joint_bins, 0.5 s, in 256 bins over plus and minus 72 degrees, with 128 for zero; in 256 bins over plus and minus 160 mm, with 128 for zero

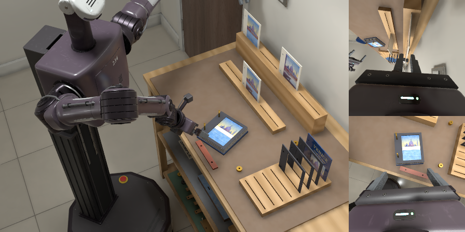R joints 123 6 -132 122 -18 -14 -56, 384 102 153, 25 50 -83, 94 -32 9, 110. L joints -10 99 -37 30 23 94 91, 344 755 280, 53 -47 -70, 64 76 -2, 18. Torso joints 765. Base. Camera 874 -925 1498, -32 59 -74, 90 42 -6

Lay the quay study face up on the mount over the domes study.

128 128 128 128 128 128 128 255 118 128 138 125 119 128 119 42 128 128 128 128
